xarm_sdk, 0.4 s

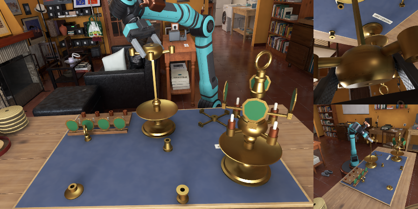R 705 -193 1214, 35 60 -72, -86 50 0, 83. Base. Camera 1446 58 1405, -83 -28 -47, -28 96 -8
arm.set_servo_cartesian([704.5, -193.2, 1214.4, -179.9, 44.3, -120.2])
arm.set_gripper_position(644)
base.move(0.0, 0.0, 0.0)

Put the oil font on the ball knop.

arm.set_servo_cartesian([703.7, -193.3, 1150.5, -180.2, 44.0, -120.5])
arm.set_gripper_position(567)
base.move(0.1, 0.0, 0.0)
